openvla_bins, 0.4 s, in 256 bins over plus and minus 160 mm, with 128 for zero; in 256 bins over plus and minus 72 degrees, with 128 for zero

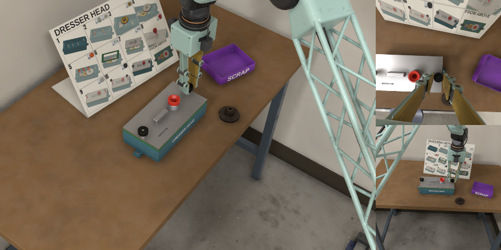R 3 -134 1653, -7 67 74, 65 -54 54, 31. Camera 1249, 7 -67 -74

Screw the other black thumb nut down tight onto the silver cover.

128 128 128 129 120 119 58
